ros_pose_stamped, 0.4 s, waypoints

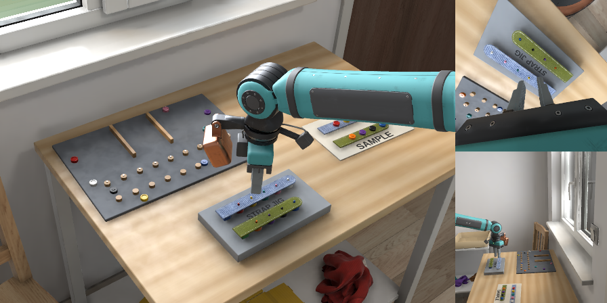R 544 23 91, 0 0 -100, -55 84 0, 25. Base. Camera 91 809 923, 43 -64 -64, -81 -59 4
pose: {position: {x: 0.5440, y: 0.0230, z: 0.0908}, orientation: {x: -0.287, y: 0.958, z: 0.001, w: 0.000}}
gripper: {position: 0.0246}
base: {forward: 0.0000, left: 0.0000, turn_left: 0.000}

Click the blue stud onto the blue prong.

pose: {position: {x: 0.5888, y: 0.0091, z: 0.0936}, orientation: {x: -0.040, y: 0.999, z: 0.003, w: 0.002}}
base: {forward: -0.0002, left: 0.0000, turn_left: 0.000}
